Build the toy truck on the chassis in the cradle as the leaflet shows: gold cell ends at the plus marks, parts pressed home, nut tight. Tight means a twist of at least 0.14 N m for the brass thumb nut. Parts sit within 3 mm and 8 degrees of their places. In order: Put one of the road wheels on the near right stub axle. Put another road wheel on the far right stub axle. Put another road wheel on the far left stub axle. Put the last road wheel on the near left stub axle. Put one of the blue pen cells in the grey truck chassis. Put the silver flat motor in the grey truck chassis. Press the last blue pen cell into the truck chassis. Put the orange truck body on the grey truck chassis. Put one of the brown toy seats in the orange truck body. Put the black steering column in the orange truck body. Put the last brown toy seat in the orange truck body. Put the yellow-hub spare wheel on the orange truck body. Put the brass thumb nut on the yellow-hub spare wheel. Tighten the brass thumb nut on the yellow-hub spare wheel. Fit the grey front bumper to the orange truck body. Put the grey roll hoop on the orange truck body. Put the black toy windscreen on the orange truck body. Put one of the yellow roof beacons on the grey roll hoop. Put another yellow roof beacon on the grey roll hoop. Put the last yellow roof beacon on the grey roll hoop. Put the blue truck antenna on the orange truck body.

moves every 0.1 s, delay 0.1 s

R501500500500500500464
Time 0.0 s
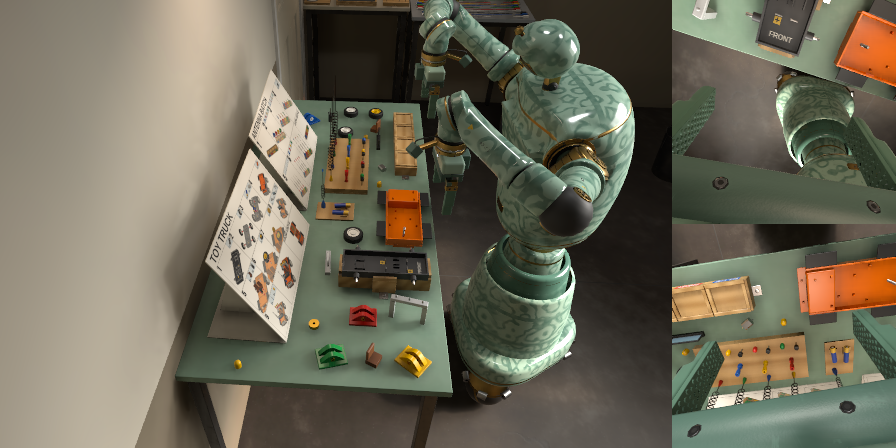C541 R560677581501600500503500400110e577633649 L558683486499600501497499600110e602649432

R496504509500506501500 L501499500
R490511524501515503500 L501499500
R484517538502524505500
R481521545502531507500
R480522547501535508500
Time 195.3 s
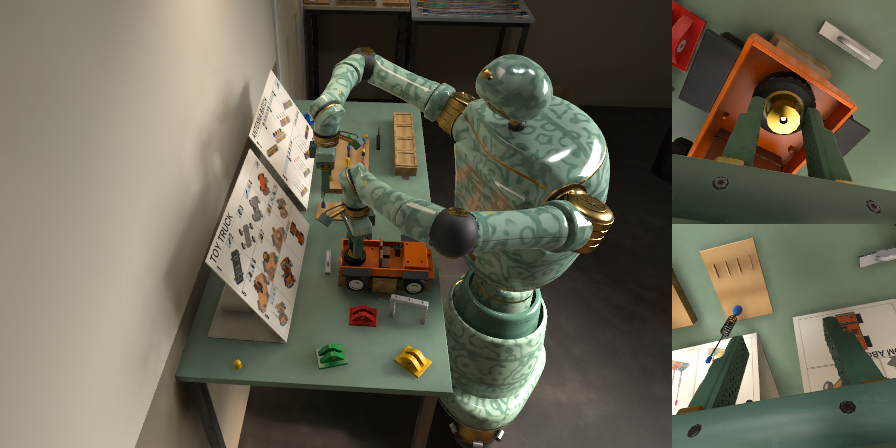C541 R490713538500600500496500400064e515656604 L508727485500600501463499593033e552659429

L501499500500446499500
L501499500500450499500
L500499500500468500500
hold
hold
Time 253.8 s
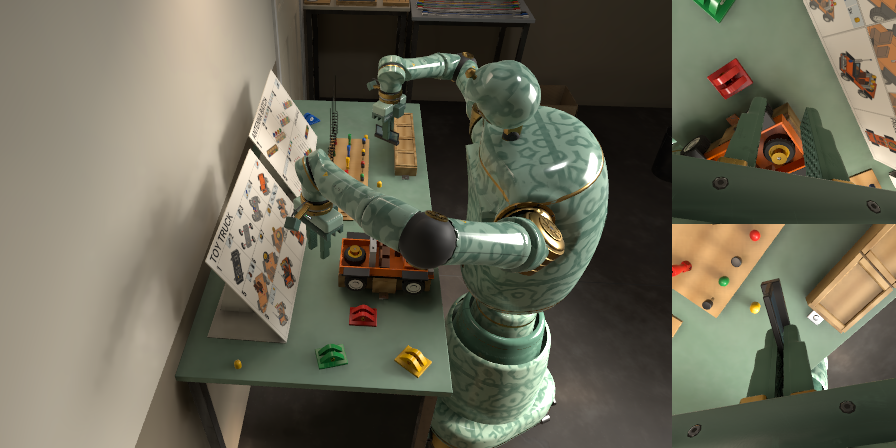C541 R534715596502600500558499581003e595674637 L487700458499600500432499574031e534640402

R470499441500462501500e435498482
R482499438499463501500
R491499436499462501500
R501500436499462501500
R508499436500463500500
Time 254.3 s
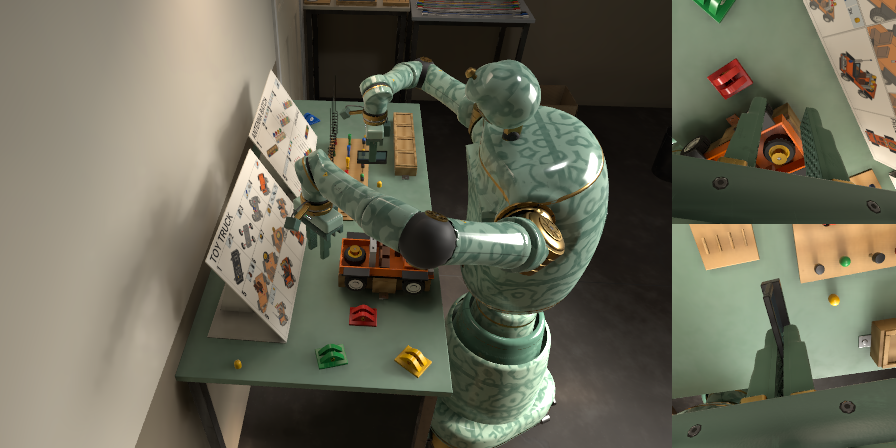C541 R523715565500600501493499600003e562674627 L487700457499600500432499574031e534640402

R513499435500464500500
R515499436499464500500
R516499436499465500500
R516499437499466500500
R515500436499466500500
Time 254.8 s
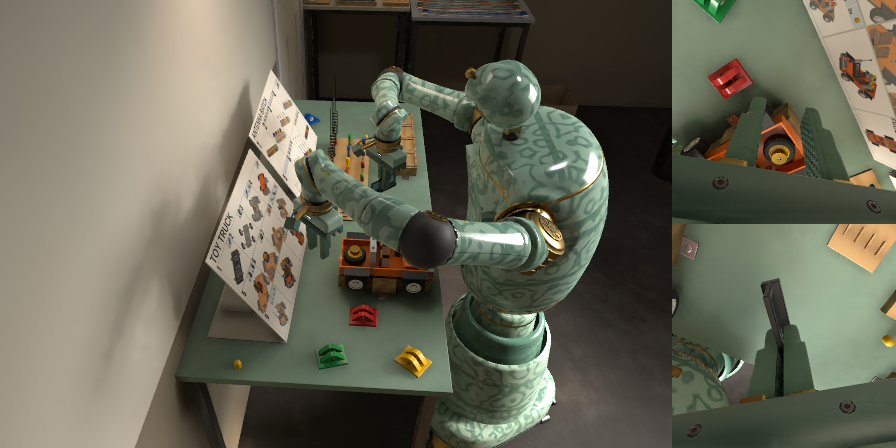C541 R530715532500600501434499575003e537671605 L487700458499600500432499574031e534640402

R515500436499467500500
R516500436500469500500
R515500437500471500500
R514502439499474500500e490497437
R513505445499477500500e495501444
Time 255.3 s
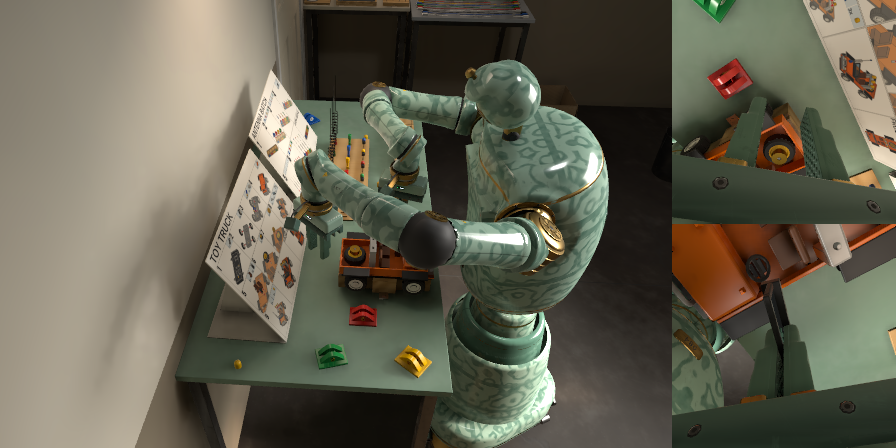C541 R538715496500600502403500524003e523667565 L487700457499600500432499574031e534640402

R510511459499483500500
R507515474499489500500
R503512488499494500500
hold
R500500499
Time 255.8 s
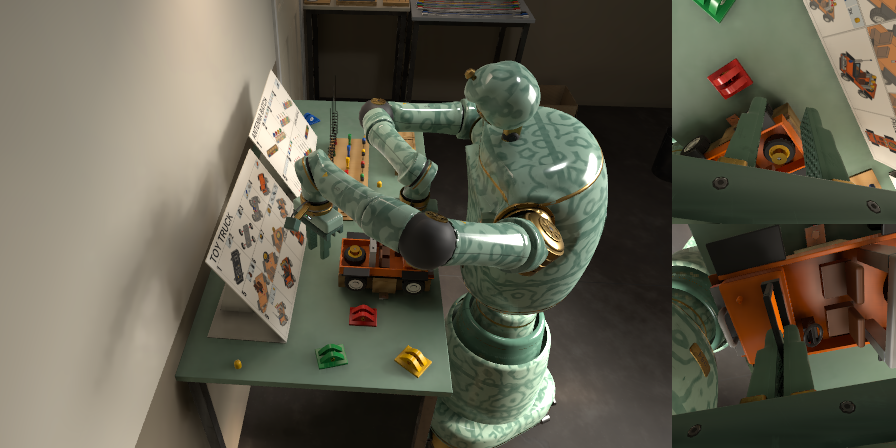C541 R541720484500600502400500506003e522669552 L487700457499600500432499574031e534640402

hold
hold
R500502501500501501500
R499504501499501502500
R500504501
R500504501
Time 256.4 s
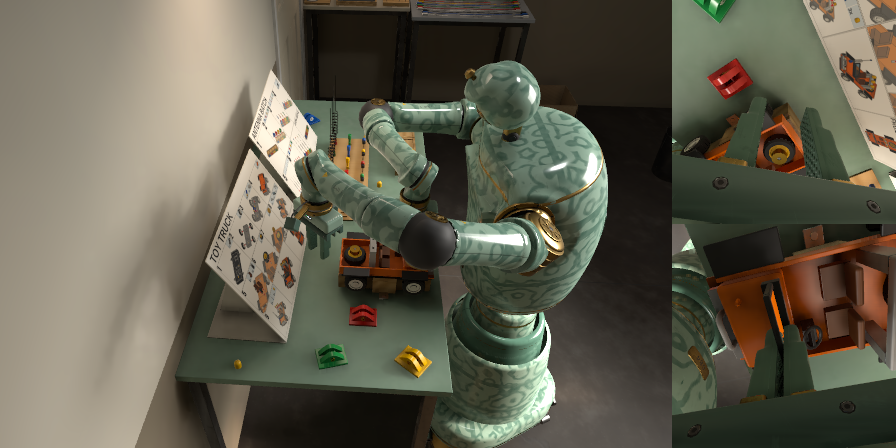C541 R541722484499600501400499507003e522670552 L487700457499600501432499574031e534640402

R500506500
R501506500
R501505500
R501505500
R500506500
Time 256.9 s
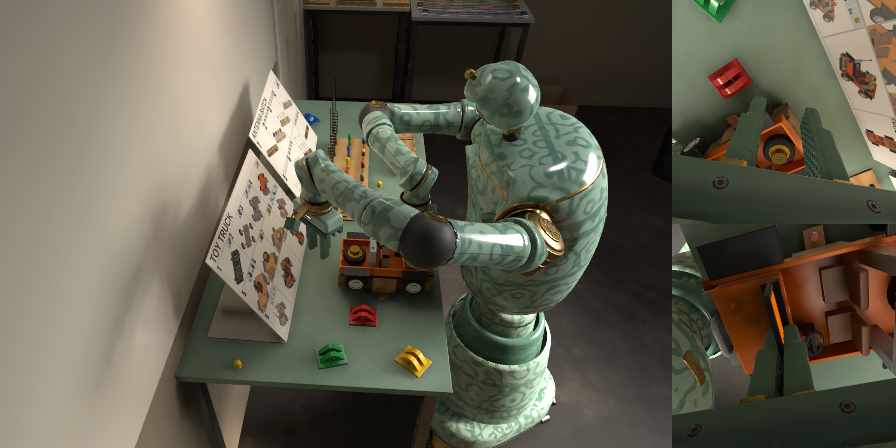C541 R541724484499600501400499506003e522671552 L487700457499600501432499574031e534640402

R500507500
R500507500
R499508500
R499509500
R499508500
R500504500
R500500500
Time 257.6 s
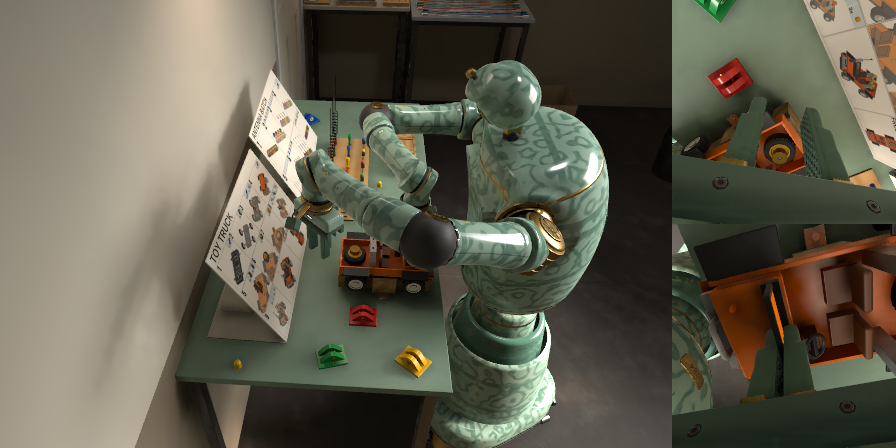C541 R541725484499600501400499506003e522672552 L487700458499600500432499574031e534640402

R500498500
R500496500
R500495500
hold
hold
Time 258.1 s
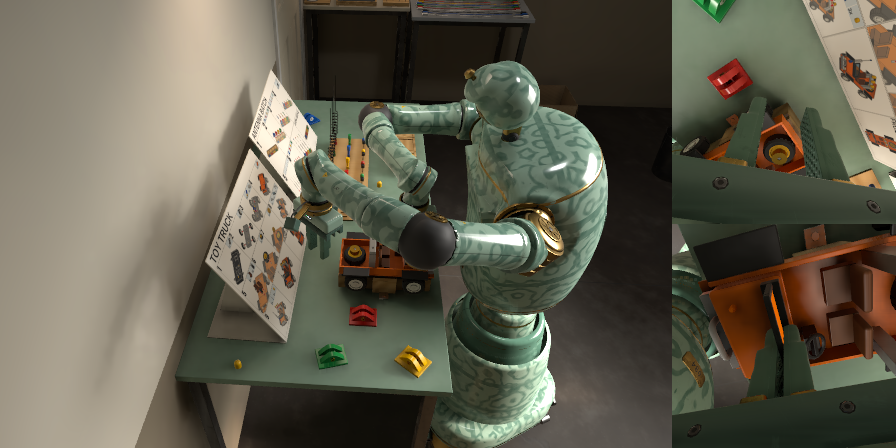C541 R541725484499600501400499506003e522672553 L487700457499600501432499574031e534640402

hold
R501498500500500501516
hold
R501498500
hold
hold
